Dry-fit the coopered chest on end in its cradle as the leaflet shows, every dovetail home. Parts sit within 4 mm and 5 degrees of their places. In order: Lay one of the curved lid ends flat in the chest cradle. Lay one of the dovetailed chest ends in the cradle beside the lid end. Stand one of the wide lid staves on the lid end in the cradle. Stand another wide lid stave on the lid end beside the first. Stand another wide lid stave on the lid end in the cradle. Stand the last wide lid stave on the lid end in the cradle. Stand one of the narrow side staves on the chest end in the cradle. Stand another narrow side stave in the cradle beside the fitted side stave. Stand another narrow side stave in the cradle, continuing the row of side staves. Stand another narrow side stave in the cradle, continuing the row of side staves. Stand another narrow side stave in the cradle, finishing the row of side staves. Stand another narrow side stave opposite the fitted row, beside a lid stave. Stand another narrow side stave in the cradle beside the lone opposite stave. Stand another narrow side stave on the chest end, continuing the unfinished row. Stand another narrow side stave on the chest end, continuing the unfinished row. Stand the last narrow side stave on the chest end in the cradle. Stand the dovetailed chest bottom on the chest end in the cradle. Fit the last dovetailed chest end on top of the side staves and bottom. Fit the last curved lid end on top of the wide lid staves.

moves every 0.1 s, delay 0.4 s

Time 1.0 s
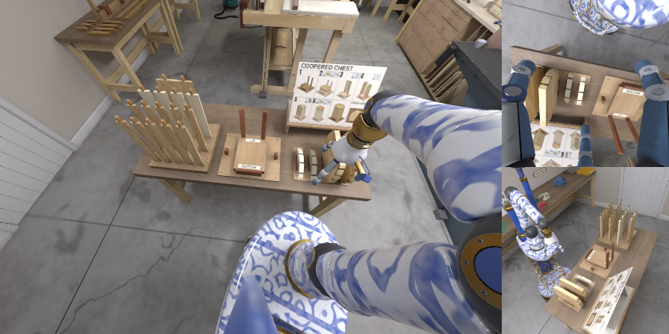C561 R566625314501600500410501543142t500418647i571541647m429541647e542529243 E524561

hold
B501504505
B502514519
B504527537
B505538553
B506545563
B506547565
B506544561
B505536551
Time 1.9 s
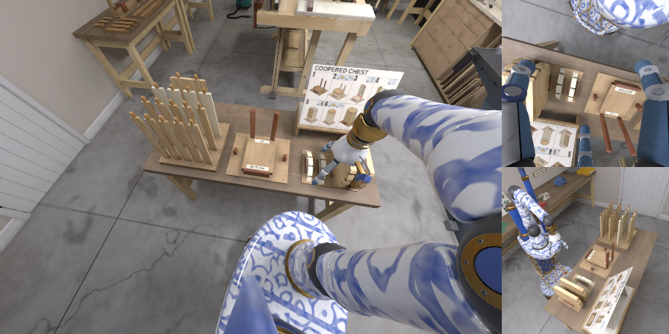C561 R566625314500600500410500543142t500418647i571541647m429541647e542529243 E524561

B504525535
B502512516
hold
hold
hold
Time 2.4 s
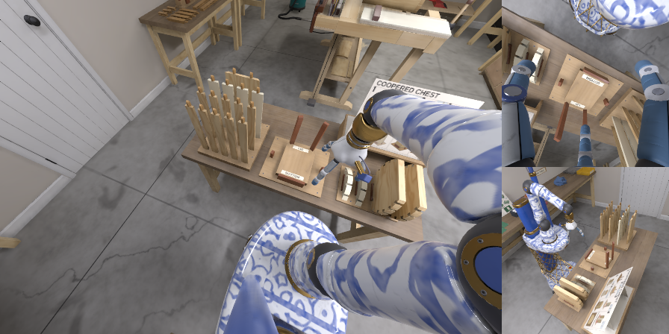C561 R567625314501600500410501543142t500418647i571541647m429541647e543529242 E524561

hold
hold
hold
E493499
E471497
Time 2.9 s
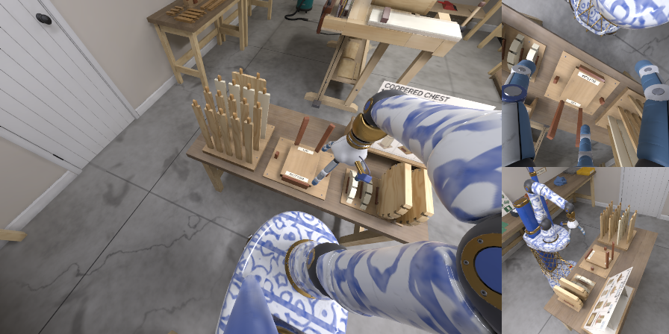C561 R566625314501600500410501543142t500418647i571541647m429541647e542529243 E524561

E440493
E417490
E413489
E433492
hold
hold
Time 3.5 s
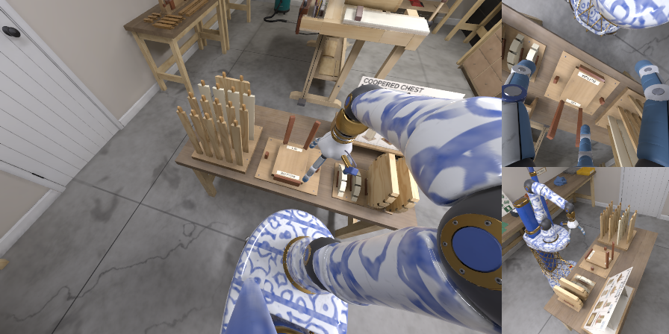C560 R545625328501600500402501520142t500418647i571541647m429541647e538530253 E511559

hold
hold
hold
hold
hold
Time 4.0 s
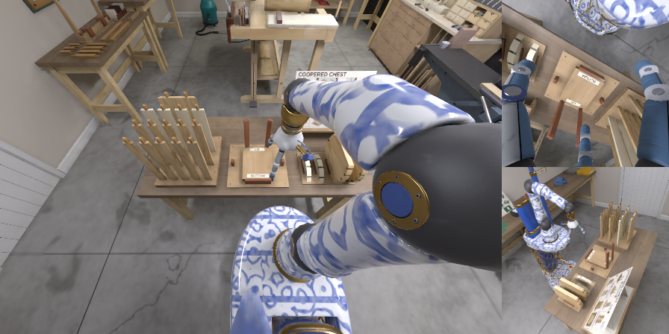C559 R527626335501600500400501502142t500418647i571541647m429541647e533530260 E500558

R501500501
R504502506499499498500
R510504514498498496500
R516508523496497494500
R522512531495497493500
R527515538495496493500e515509552
R532518543496495495500e528514555
R538520547497496499500e542520554
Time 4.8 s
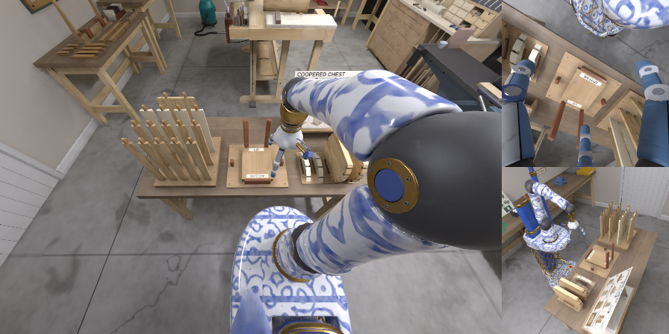C559 R530627339504600498400504500142t500418647i571541647m429541647e534530268 E500558

R541521548499498502500e550526547
R544518545502500504500e556529535
R547514540505502505500e557530523
R547510534507504506500e554529512
R543506527507504506500e547525504
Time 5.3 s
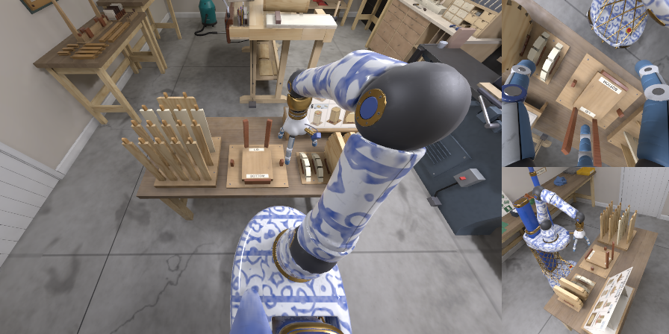C559 R546636359512599489401511492142t500418647i571541647m429541647e550539295 E500558

R535502519506504504500e536520499
R523501511505503502500e522512497
R510500504503502501500
hold
hold
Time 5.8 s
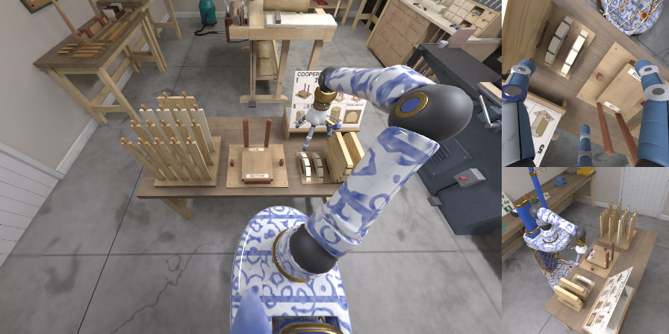C559 R569642377501600497400501498142t500418647i571541647m429541647e576554302 E500558

hold
R500508500t500502500i499499500m501499500
R500517500t500507500i494497500m506497500
R500526500t500512500i490494500m510494500
R500530500t500511500i490495500m510495500
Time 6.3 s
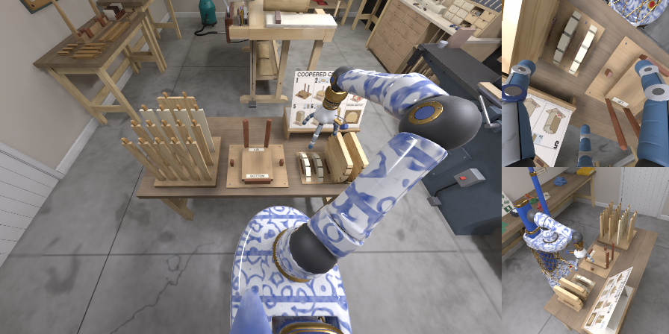C559 R573642379500600500400500500142t500418647i571541647m429541647e578555301 E500558

R500532500t500509500i491495500m509495500
R500532500t500506500i491495500m509495500
R500531500t500505500i491494500m509494500
R500532500t500505500i491495500m509495500
R500532500t500506500i491495500m509495500e506515510
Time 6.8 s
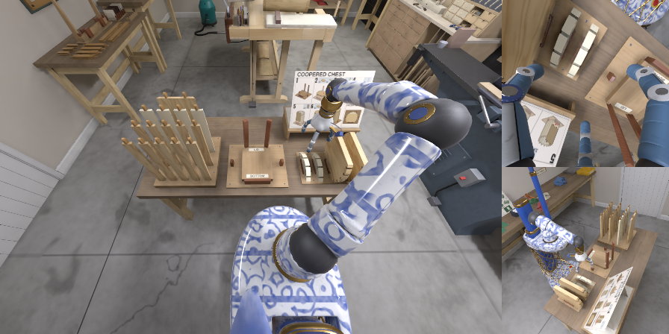C559 R573655379500600500400500500121t500432647i559534647m441534647e580559305 E500558

R500532500t500507500i491495500m509495500e507516510
R500531500t500508500i490494500m510494500
R500530500t500508500i496498500m504498500
R500526500t500508500i496498500m504498500
R501519500t500508500i498498500m502499500
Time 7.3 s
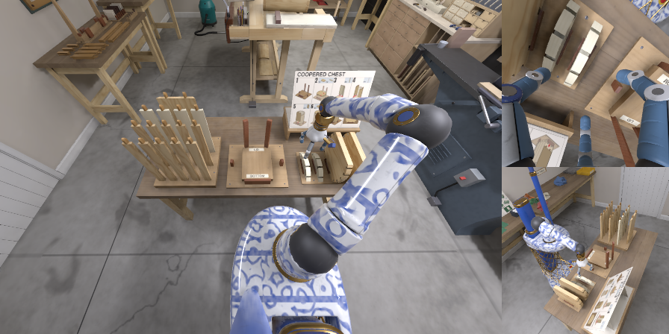C559 R573673379500600500400500500095t500440647i546527647m454527647e583567311 E500558

R500510500t500497500
Rt500505499i488493498m512493498
R500500500t500502500i499500500m501499500
Rt500505500i501501500m499500500
R500501500i499499500m501499500
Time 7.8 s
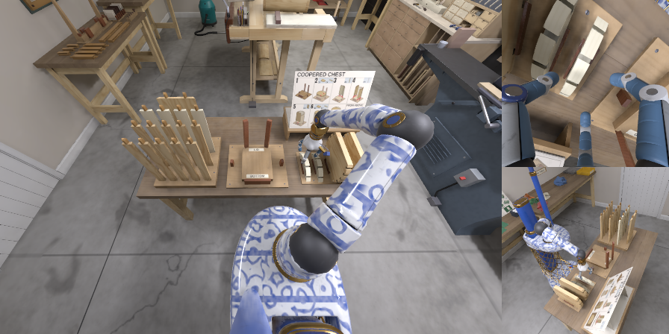C559 R573685379500600500400500500079t500449647i540522647m460523647e584573315 E500558

R501509499t500505500i496497500m504497500
R501519499t500505500i496497500m505497500
R502529500500499500500t500505500i496498500m504498500
R502533500t500505500i495498500m504498500
R501530499500499499500t500506500m505498500
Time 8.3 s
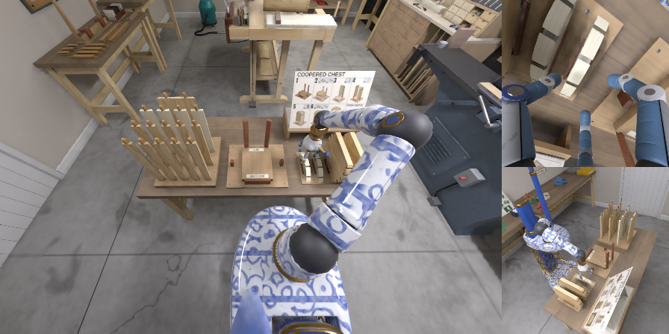C559 R573686379500600500400500500068t500454647i535520647m465520647e584574315 E500558

R501523499500499499500t500506500i496498500m504498500
R501512500t500506500i496497500m504498500
Rt500506500i496497500m504497500
R500500500t500506500i496497500m504497500
Rt500506500i496498500m504497500
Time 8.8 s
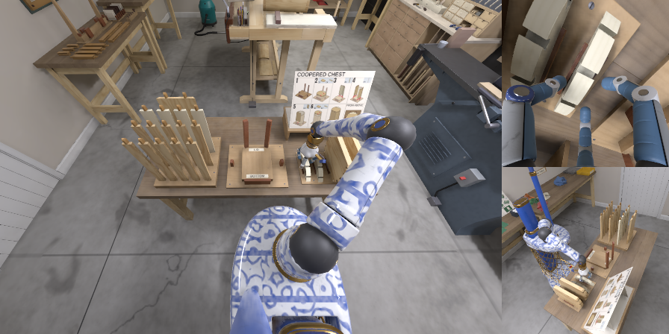C559 R574701379500600500400500498053t500463647i529517647m471517647e585582320 E500558

Rt500500499i496498500m504498500
Ri496498500m504498500
Ri496498500m504498500
Ri496498500m504498500
Ri496498500m504498500
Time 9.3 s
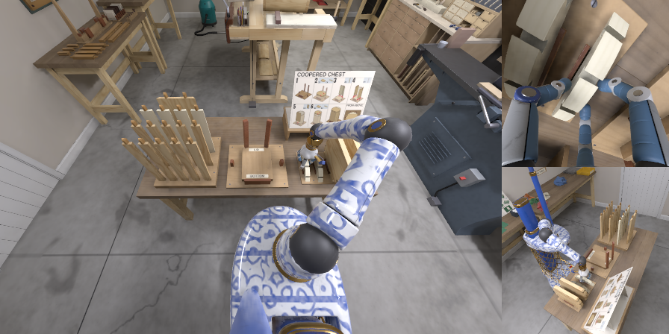C559 R574702379501600500400501498040t500469647i524513647m477513647e585583321 E500558

Ri496498500m504498500
Rt500499500i496497500m504497500
Ri496497500m504497500
Ri496497500m505497500
Ri495498500m505498500
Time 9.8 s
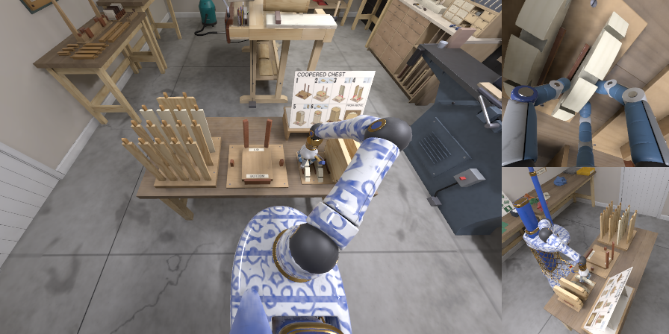C559 R574702379501600500400501498033t500468646i518510647m483510647e585583321 E500558

Ri495498500m505498500
Ri495497500m505497500
Ri495497500m505497500
Ri495497499m505497499
Ri495496499m501499499
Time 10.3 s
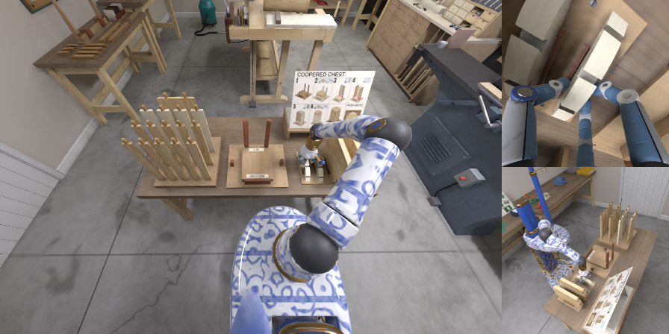C559 R574702379501600500400501498025t500467646i512507647m488507647e585583321 E500558

Ri498498499m502499499
Rt500512497i488492492m513492492
Rt500522492i476486480m525485481
Rt500529487i469482471m531482471
R500499500m530482472
R500495500
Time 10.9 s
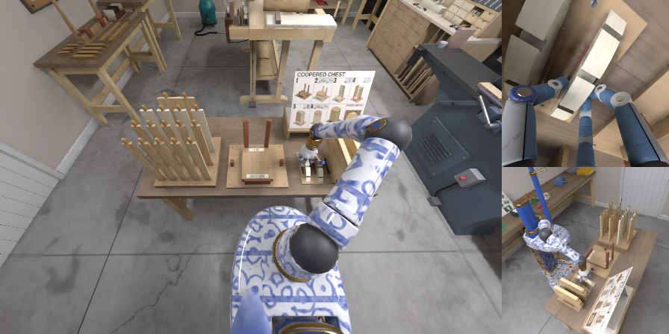C559 R574702379501600500400501498017t500466646i507504647m493504646e585583321 E500558

R500490500i470482473
R500486499e503493493
R500483499
R500482500
R499482500
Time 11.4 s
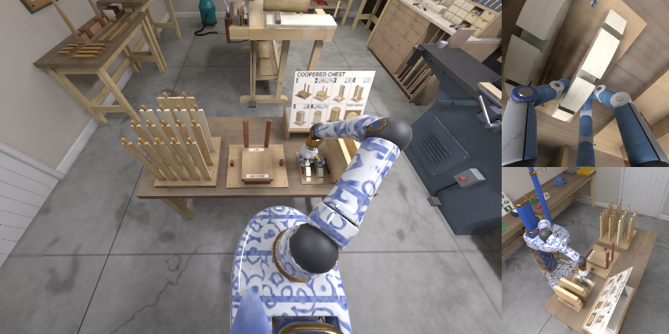C559 R574701379501600500400501498013t500469645i505504645m495504645e585582320 E500558

R499489500
hold
hold
hold
R496489500500500502500
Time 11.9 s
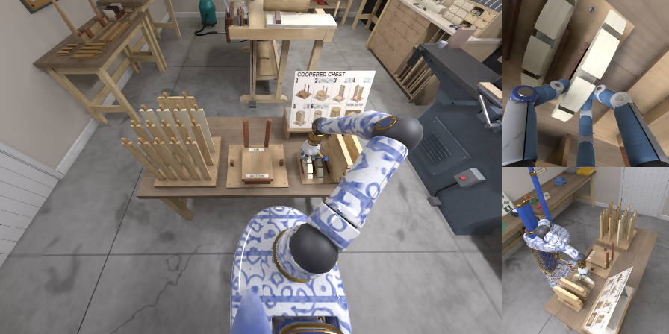C559 R574692379501600500400501498013t500469645i505504645m495504645e585577317 E500558

R489479500500500505500
R470483501500500513500
R451493502499500521500
R440500502498500526500
R436502502499500528500
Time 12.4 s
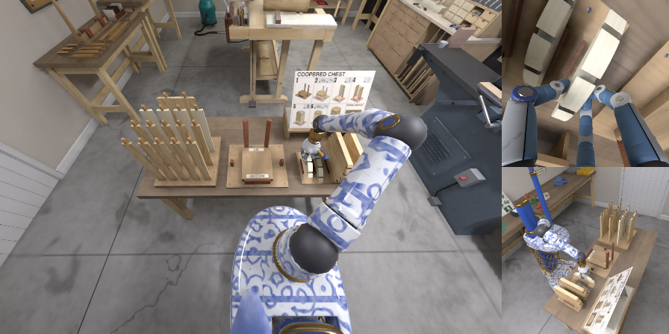C559 R572688379497600500400497498013t500469645i505504645m495504645e585575315 E500558

R435502503499501529500e519542503
R435503503499501529500e517549504
R435503502499501529500e512553506
R436504502500500528500e507557507
R444506502500500525500
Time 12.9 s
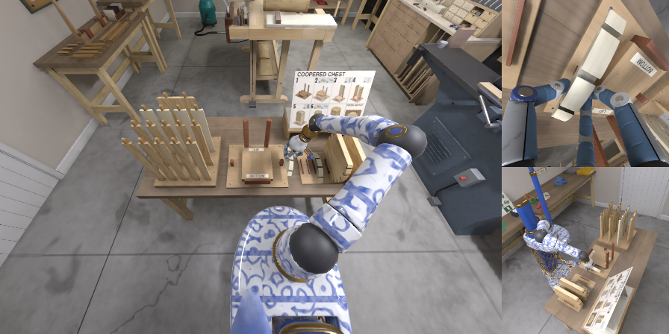C559 R541687380456590499410456499013t500469645i505504645m495504645e593588316 E500558

R454510502499501520500
R473514501499501512500
R489515500
R498510499
hold
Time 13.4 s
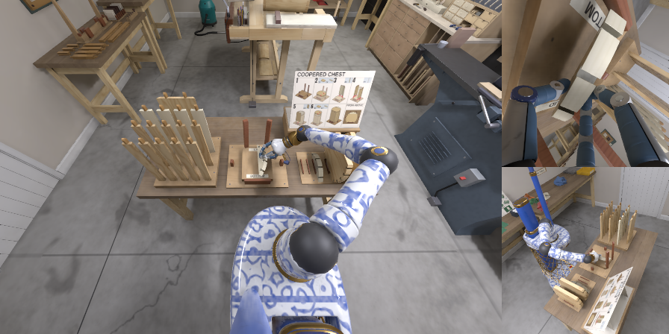C559 R510689382421562499438421500013t500469645i505504645m495504645e595615319 E500558

hold
hold
R500500500t500514495i483490488m516490488
R500500500501500501500t500499500i499500500m501500500
Ri501500500m499500500
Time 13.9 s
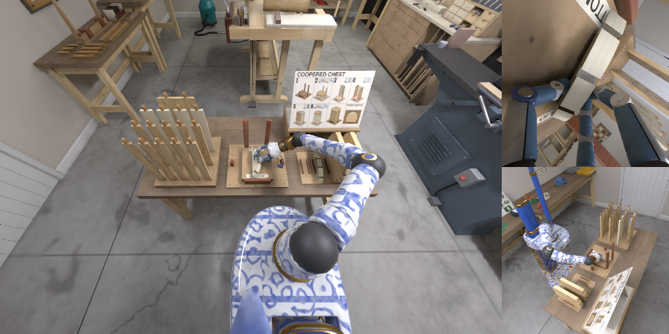C559 R507693382419558499442419500013t500469645i505504645m495504645e594620320 E500558

R501500500500500500500t500499500i501501500m499501500
Rt500499500i501501499m499501499
R500500500t500498499i502501499m498501499
Rt500491500i511506500m489506500
Rt500482501i521511501m479511501
Rt500474500i527515501m473515501
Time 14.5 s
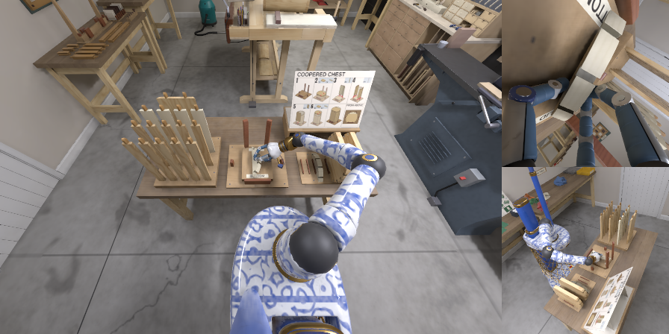C559 R507693382418558499442418500019t500466646i508506646m493505646e595621320 E500558

Rt500465500i526514501m474514501
Rt500458497i522512500m477512500
Rt500452495i518510500m481510500
Rt500450493
Rt500449491
